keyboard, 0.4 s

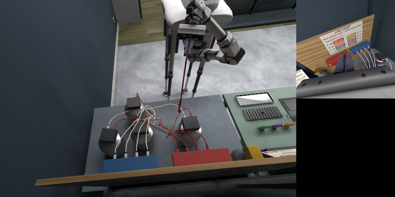R 132 409 483, -24 37 -90, -97 -1 26, 5. Base. Camera 1910, -8 84 54, 100 9 0

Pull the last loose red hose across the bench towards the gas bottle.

> x5
